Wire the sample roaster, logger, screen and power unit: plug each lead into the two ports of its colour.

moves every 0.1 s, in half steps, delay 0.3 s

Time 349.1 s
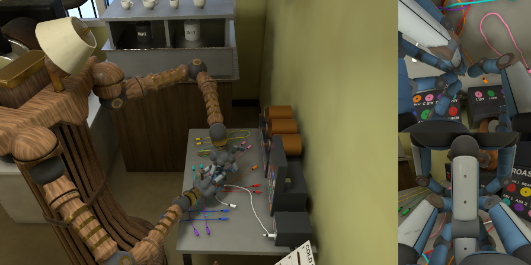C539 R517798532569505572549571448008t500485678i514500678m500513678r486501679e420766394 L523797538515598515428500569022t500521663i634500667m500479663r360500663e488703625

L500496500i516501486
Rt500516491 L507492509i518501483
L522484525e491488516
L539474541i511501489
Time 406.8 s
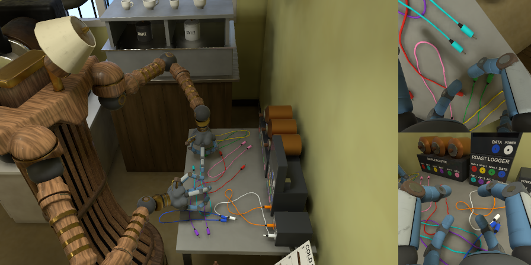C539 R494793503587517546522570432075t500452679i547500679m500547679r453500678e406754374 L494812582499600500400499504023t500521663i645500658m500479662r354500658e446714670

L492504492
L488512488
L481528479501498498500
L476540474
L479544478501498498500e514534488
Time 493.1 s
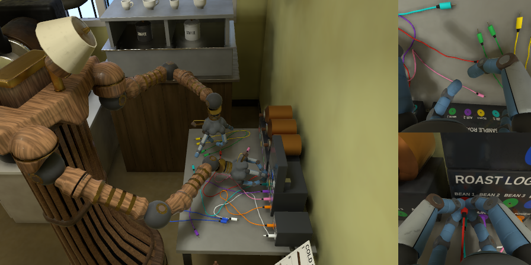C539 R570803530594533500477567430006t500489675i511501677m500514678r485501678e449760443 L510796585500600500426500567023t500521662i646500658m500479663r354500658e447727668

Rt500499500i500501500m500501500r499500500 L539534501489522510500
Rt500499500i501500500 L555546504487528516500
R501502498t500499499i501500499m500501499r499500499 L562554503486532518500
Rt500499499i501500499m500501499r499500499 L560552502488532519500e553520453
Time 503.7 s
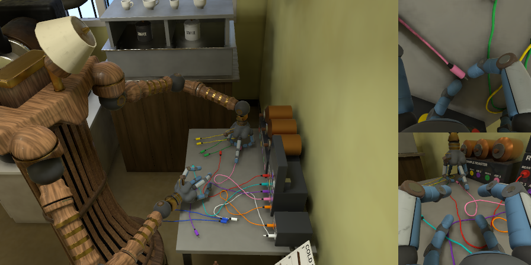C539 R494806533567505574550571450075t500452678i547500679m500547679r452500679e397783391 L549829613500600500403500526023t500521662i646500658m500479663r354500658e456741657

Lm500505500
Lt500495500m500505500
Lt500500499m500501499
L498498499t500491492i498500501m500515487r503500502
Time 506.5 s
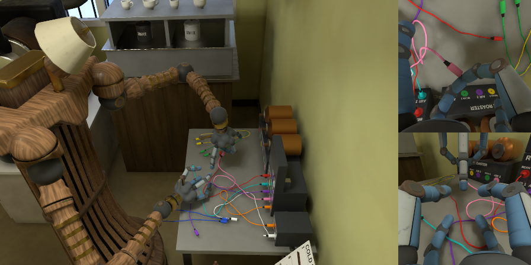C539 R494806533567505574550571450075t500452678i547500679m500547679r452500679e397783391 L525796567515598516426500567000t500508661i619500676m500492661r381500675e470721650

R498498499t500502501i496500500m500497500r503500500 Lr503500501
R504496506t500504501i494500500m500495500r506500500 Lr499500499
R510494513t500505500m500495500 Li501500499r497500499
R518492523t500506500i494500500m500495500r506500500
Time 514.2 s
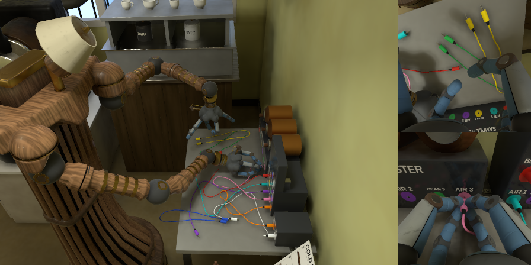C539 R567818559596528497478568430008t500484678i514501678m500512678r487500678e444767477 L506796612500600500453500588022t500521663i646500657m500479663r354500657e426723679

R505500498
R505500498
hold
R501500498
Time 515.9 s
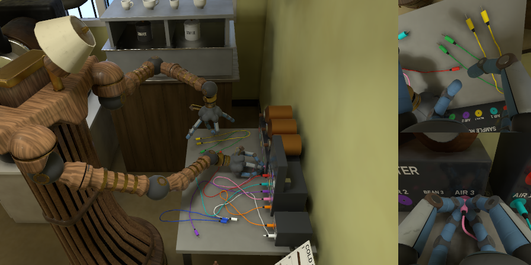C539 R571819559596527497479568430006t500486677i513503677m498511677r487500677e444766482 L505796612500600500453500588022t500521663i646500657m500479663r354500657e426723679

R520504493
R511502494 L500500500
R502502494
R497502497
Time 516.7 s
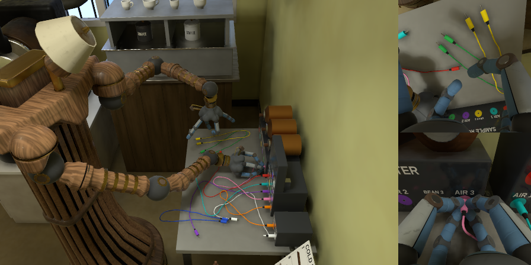C539 R571819559596527497479568430006t500486677i513502677m498511677r487500677e444766481 L506796612500600500453500588022t500521663i646500657m500479663r354500657e426723679

hold
Rt500535472i452498454m502452452r548500453
R499502497t500521484i467498472m502467471r533500471
Rt500491498i503498495m502504494r497500494
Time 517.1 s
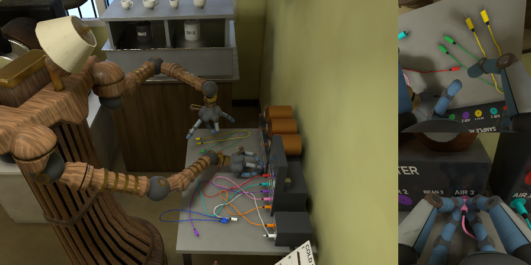C539 R571819559596527498479568430006t500485677i513502677m498511677r487500677e444766481 L506796612500600500453500588022t500521663i646500657m500479663r354500657e426723679

Rt500473502i531498502m502533502r468500502
Rt500471503i537499503m501539503r463500503
Rt500468504i534499505m500541505r466500505
R494502493t500473503m499532501r476502502
R492506492t500477503i516498503m498526500r483503501
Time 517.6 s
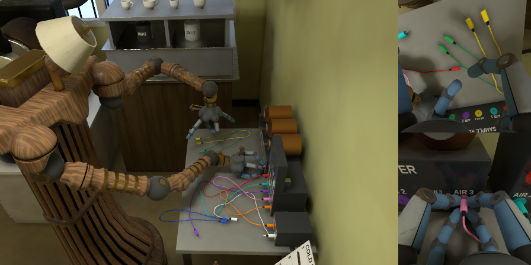C539 R571819559596527497479568430030t500473675i526501676m501523675r475499676e444766481 L506796612500600500453500588022t500521663i646500657m500479663r354500657e426723679

R483508493t500483503i513498503m497521500
R473506493t500503501i493499499m496494499r508503498
R456502496t500526493i467500488m496468489r533503488
R438492497t500544482i446500471m496448474r552503473
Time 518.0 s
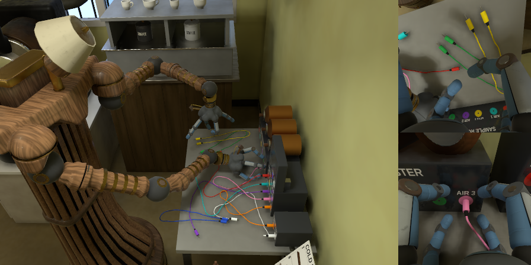C539 R569817560596528498479568430082t500447677i548501678m504549677r451497678e444766480 L505796612500600500453500588022t500521663i646500657m500479663r354500657e426723679

R427464497t500538481i453500470m498455472r547501471
R423440493t500483507i527500511m500527511r473500511
R432440466501500498500t500471514i538502519m500538518r461502519
R446450433500500496500t500473513i538502518m500536516r463502517 L497498497
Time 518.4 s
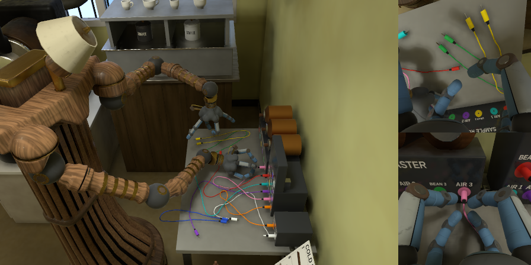C539 R560816559596528498478568430016t500477667i512500662m500513662r488500662e444769473 L506796612500600500453500588022t500521663i646500657m500479663r354500657e426723679

R459462408i517501505 L498498484500496500500
R466470398t500497501 L496498468500488500500
R467472394500500496500r498500500e477506396 L493496440500476500500e539506484
R466472396 L490496417500466500500e558510473
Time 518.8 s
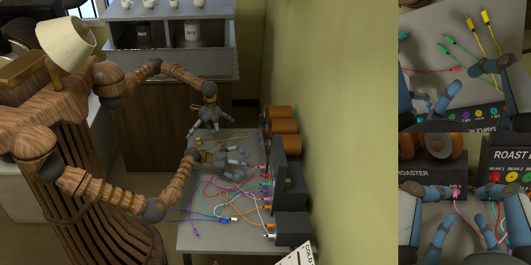C539 R546804550596527498480568430071t500454678i544500678m500545678r456500678e442773457 L505796611500600500453500588022t500521663i646500657m500479663r354500657e426723679

R467472394 L490496402500462500500e566512468
R469474395499500497500 L490496398500458500500
R469474395500500496500 L488494397500458500500
R467472394 L489496395500458500500
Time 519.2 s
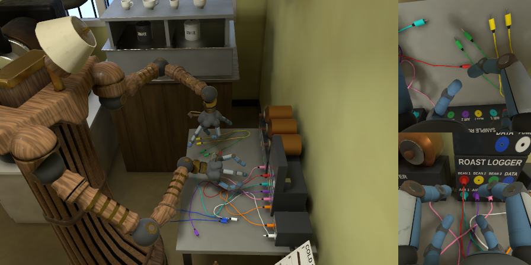C539 R540799528597525499482569430076t500452679i548500679m500548679r453500679e437775433 L505795597500600500436500577022t500521663i646500657m500479663r354500657e433725676

R467472394500500496500 L489496395499458502500e577522444
R467472394 L489496395497456501500e575520437
R466472396501500498500 L488494397500456500500e575518432
R466472396501500498500 L488494397500458500500e573518427
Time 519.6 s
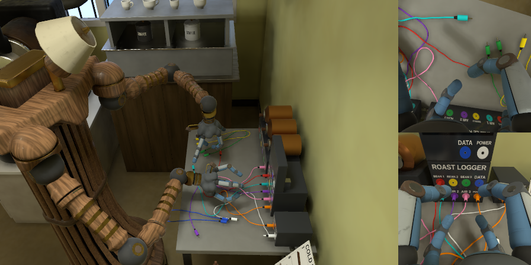C539 R533793505597523500484569429076t500452679i548500679m500548679r453500679e427774411 L503795574500600501415500552022t500521663i646500657m500479663r354500657e449729666

R467472394500500496500 L489496395498458499500e569520421
R467474394 L489496395498458499500e566518417
R467474394 L489496399498460499500e560516417
R468472397501500498500 L491496411500464500500
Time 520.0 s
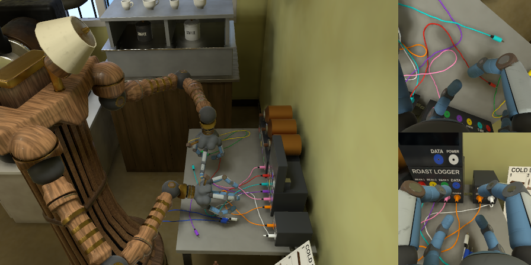C539 R527787483598521500486569429076t500452679i548500679m500548679r453500679e414770391 L501794551500600501402499522022t500521663i646500657m500479663r354500657e466732651

R469472401 L491496435500474500500
R470476409499498497500e424462443 L492496457498484499500
R477482433e440474461 L497498481498492499500
R485488459
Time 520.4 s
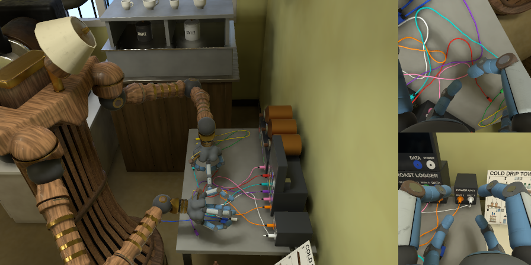C539 R520782460598519501487570430076t500452679i548500679m500548679r453500679e398762374 L499793531499600501400499493022t500521663i646500657m500479663r354500657e479735634

R495494482
hold
hold
R497498501
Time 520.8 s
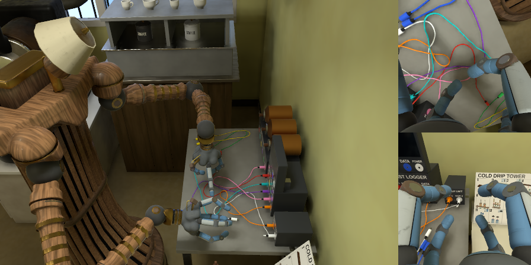C539 R516778447598518501488570429076t500452679i548500679m500548679r453500679e385755364 L499793527500600500401500487022t500521663i646500657m500479663r354500657e482737628

hold
hold
hold
R498498504 L497500501
hold
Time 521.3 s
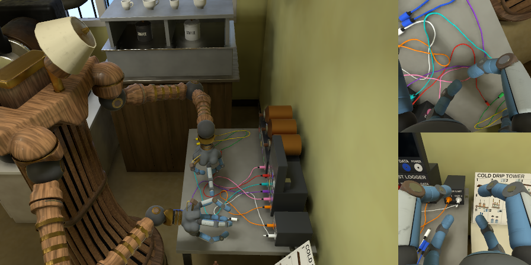C539 R516778447598518501488570429076t500452679i548500679m500548679r453500679e384755364 L499793527500600500401500487022t500521663i646500657m500479663r354500657e482737629

hold
L497498501
hold
B501503500
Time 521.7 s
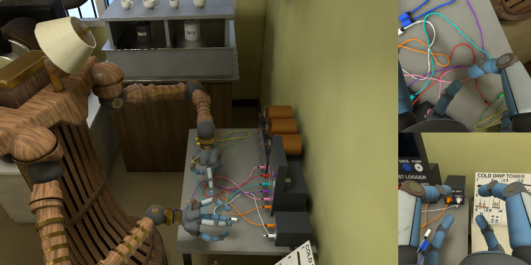C539 R517778447598518501488570429076t500452679i548500679m500548679r453500679e385755364 L499793527500600500401500487022t500521663i646500657m500479663r354500657e482737629

B502512500
B505526500
B507539500
B509549500
B510555500
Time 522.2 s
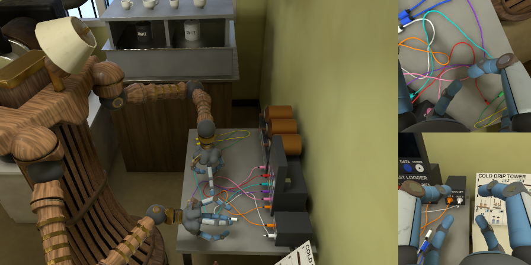C539 R518778449598518501488570429076t500452679i548500679m500548679r453500679e386755365 L500793529500600501401500487022t500521663i646500657m500479663r354500657e483737631

B511558500
B511557499
B511553499
B509546500
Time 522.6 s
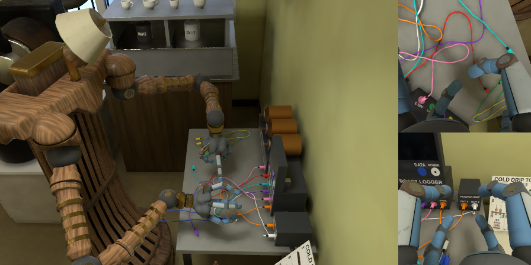C539 R529778470598518501488569429076t500452679i548500679m500548679r453500679e396755383 L512794550499600500401500487022t500521663i646500657m500479663r354500657e492737649

B507537501
B504525500
B502511500
hold
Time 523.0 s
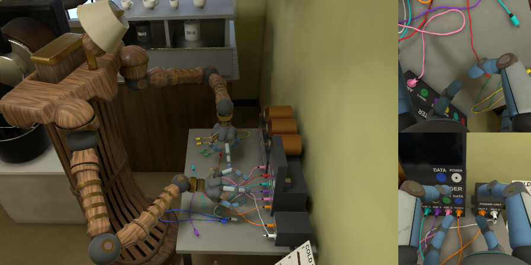C539 R540778490598518501488569429076t500452679i548500679m500548679r453500679e407755404 L523794570499600500401499488022t500521663i646500657m500479663r354500657e504737669

hold
hold
R500498504500500500500
hold
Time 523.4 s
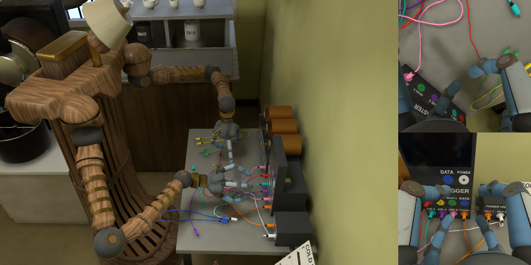C539 R542778493598518501488570429076t500452679i548500679m500548679r453500679e410755410 L524793573500600500401500488022t500521663i646500657m500479663r354500657e508737675

hold
hold
hold
R487500505 L484500502
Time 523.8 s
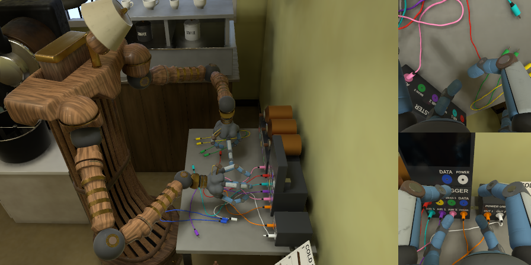C539 R542778493598518501488570429076t500452679i548500679m500548679r453500679e410755410 L525793573499600500401500487022t500521663i646500657m500479663r354500657e507737675

R476500516500498500500 L466504507e499480513
R458502532500494500500 L440510513e498468521
R440502544501492498500 L416514518e489488526
R428504550501492498500 L402518521e482516523
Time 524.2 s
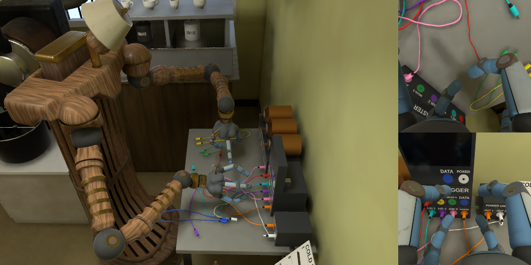C539 R541778494598518501488570429076t500452679i548500679m500548679r453500679e410755410 L523794574499600500401499488022t500521663i646500657m500479663r354500657e507737675

R425506553500490500500 L397520521e481526520
R428506552498490499500 L399524522500498500500e480528515
R434506546498492499500 L402528521e482530512
R453504534500494500500 L414542517
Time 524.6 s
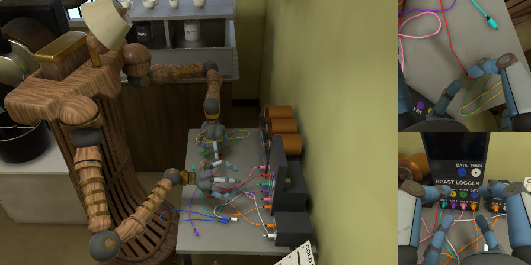C539 R527779504598518507493570429076t500452679i548500679m500548679r453500679e405759410 L504797577500600500401500488022t500521663i646500657m500479663r354500657e505735681

R471502522 L433554515
R487500510500498500500 L459548509
L483536504
L495518502
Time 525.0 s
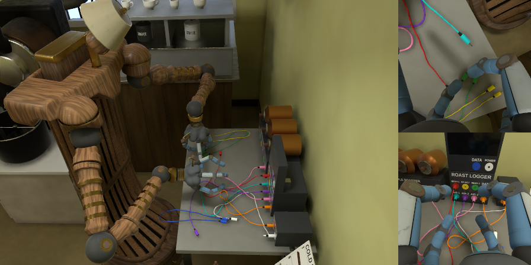C539 R515780513598517512497570428076t500452679i548500679m500548679r452500679e401762411 L485806581501600500401501486022t500521663i646500657m500479663r354500657e500741684

L497504501
R497498501
hold
hold
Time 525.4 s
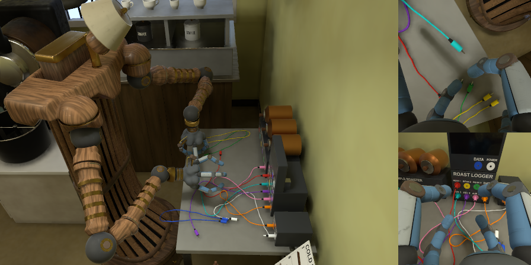C539 R514781513598517513497569428076t500452679i548500679m500548679r452500679e401762411 L481812582500600500401500487022t500521663i646500657m500479663r354500657e497747685

hold
hold
R499500502
hold
R498500499
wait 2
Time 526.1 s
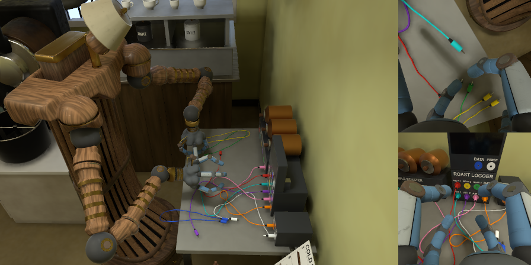C539 R514781514598517513497570428076t500452679i548500679m500548679r452500679e401762411 L481812582500600500401500487022t500521663i646500657m500479663r354500657e497747685

R497498501 L494506493
L491514485
L487528475
L485540469
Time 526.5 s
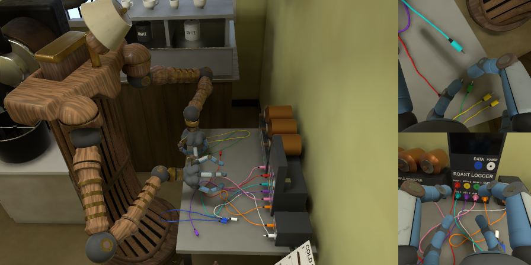C539 R514781513598517513497569428076t500452679i548500679m500548679r452500679e401762411 L481812582500600500401500487022t500521663i646500657m500479663r354500657e497747685

L484546476e505528474
L489544484e500520485
L494536493e494516493
L496526498e494512499
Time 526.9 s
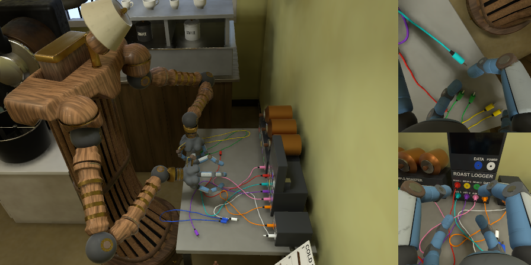C539 R514781513598517513497570428076t500452679i548500679m500548679r452500679e401762411 L479820577500600500401500487022t500521663i646500657m500479663r354500657e499752679

L497518501e495508502
L497514501500498500500e497506503
L498510499
L498506499
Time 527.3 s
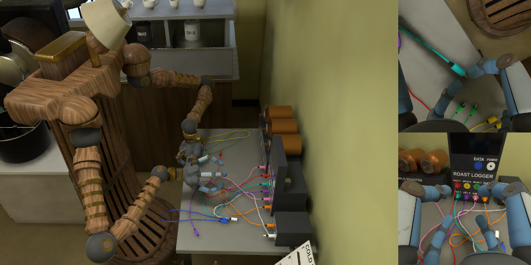C539 R514781514598517513497570428076t500452679i548500679m500548679r452500679e401762411 L478827575500600500401500487022t500521663i646500657m500479663r354500657e498756677

hold
hold
hold
L499498502t500495500m500505500
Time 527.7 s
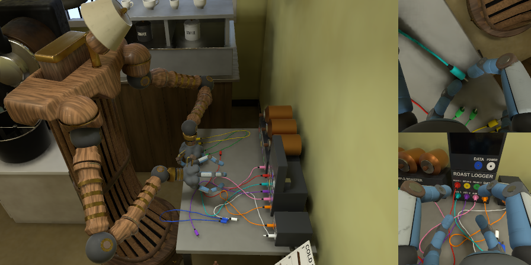C539 R514781514598517513497570428076t500452679i548500679m500548679r452500679e401762411 L478829575500600500401500486022t500521663i646500657m500479663r354500657e498757677

hold
Lt500495500m500505500
Lt500495500m500505500
Lt500495500m500505500
Lt500495500m500505500
Lt500500499m500501499
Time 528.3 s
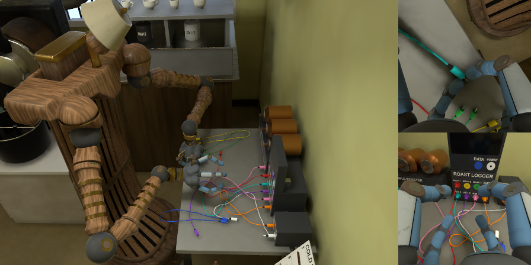C539 R514781514598517513497570428076t500452679i548500679m500548679r452500679e401762411 L478829575500600500401500486013t500516663i646500657m500483663r354500657e498757677

Lt500491492i496500503m500515488r504500503
Lt500482483i493500506m500528473r506500505
Lt500479480i492500506m500531468r508500506
Lt500484485i492500506m500525476r508500506
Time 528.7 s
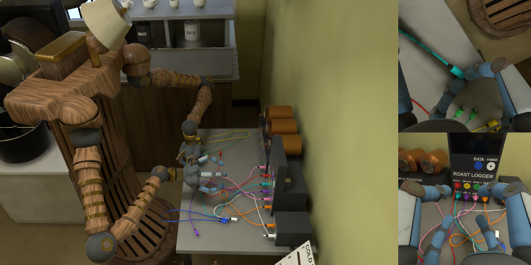C539 R514781514598517513497570428076t500452679i548500679m500548679r452500679e401762411 L478829575500600500401500486006t500512664i646500657m500486664r354500657e498757677

Lt500489492i492500506m500518485r508500506
Lt500492495i492500505m500514490r508500505
Li492500505r508500505
Lt500491493i492500505m500515488r508500505
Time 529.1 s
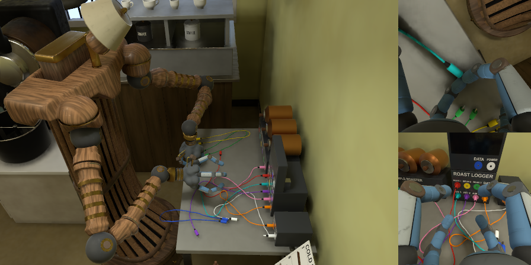C539 R514781514598517513497570428076t500452679i548500679m500548679r452500679e401762411 L478829575500600500401500486000t500508659i638500664m500492659r362500663e498757677

Lt500489492i492500505m500517486r507500504
Lt500489491i492500505m500518485r507500504
Lt500488490i492500505m500519484
L499500502t500487490m500520483r504500503
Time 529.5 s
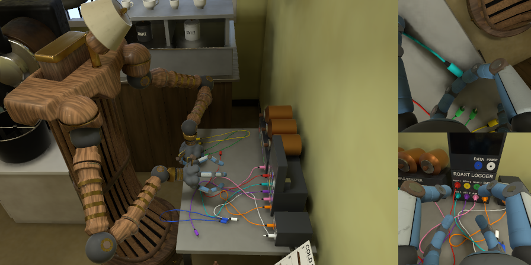C539 R514781514598517513497570428076t500452679i548500679m500548679r452500679e401762411 L478829575500600500401500486000t500508660i631500668m500492660r370500669e498757677

L499496502t500487489i494500504m500520482
L499490502t500486488i496500502m500521480
L497482501t500486487i498500501m500522479
L499468502t500485487i498500501m500523479r502500501
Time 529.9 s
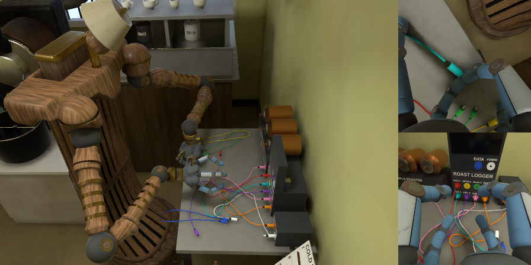C539 R514781513598517513497570428076t500452679i548500679m500548679r452500679e401762411 L478829575500600500401500486000t500507661i628500671m500492661r373500670e498756677

L503456503t500488490i495500503m500519484r506500503
R495502507500498500500 L518444508502508501500t500490491i493500503m500517486r507500504
R493508517501492498500 L536432518504520500500t500488490i494500503m500519484r506500503e525438508
R485516535502486496500 L558432527506532501500t500486488i496500502m500522480r504500502e526414516
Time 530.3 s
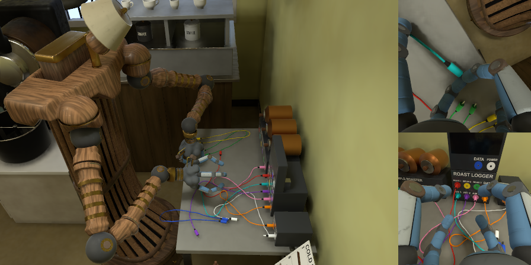C539 R514781514598517513497570428076t500452679i548500679m500548679r452500679e401762411 L478824575500600500401500486000t500507661i624500673m500492662r376500673e498755677

R476528555502478496500 L576440535511544500500t500484485m500525476e522408520
R471536572502470496500 L587450542513552499500t500483483m500527473e516410518
R468540580502466494500 L590454543515558496500t500482483i501500500r499500500e514410513
R466542583504464495500 L588454543513558495500i502500499m500528472r498500499e507416514
